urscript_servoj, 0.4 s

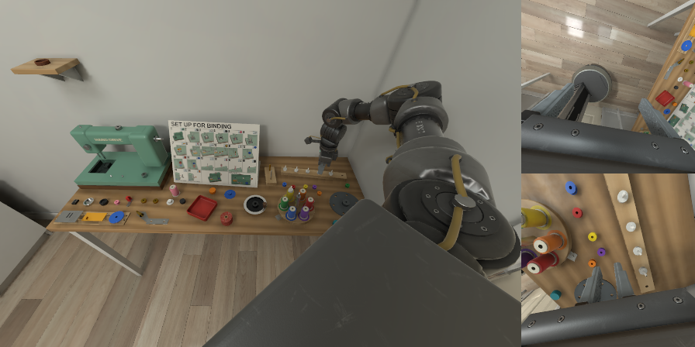R joints 86 71 -118 73 -60 8 -121, 418 -649 114, 0 1 -100, 57 -82 -1, 22. L joints 151 40 -123 131 -68 40 -133, 379 280 481, 0 0 -100, 78 -62 0, 110. Torso joints 811. Base. Camera 112 -50 746, 53 -43 -73, -63 -78 0
servoj([1.5049, 1.2443, -2.0561, 1.2776, -1.0399, 0.1409, -2.1056]) # right
rq_move(204) # right
servoj([2.6329, 0.7025, -2.1453, 2.2886, -1.1949, 0.6925, -2.3239]) # left
rq_move(0) # left
set_torso([0.811])
set_base([0.000, 0.000, 0.0000])

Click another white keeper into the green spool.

servoj([1.3593, 1.1333, -2.1468, 0.8237, -0.9007, 0.4210, -2.3159]) # right
servoj([2.6338, 0.7021, -2.1456, 2.2871, -1.1961, 0.6942, -2.3257]) # left
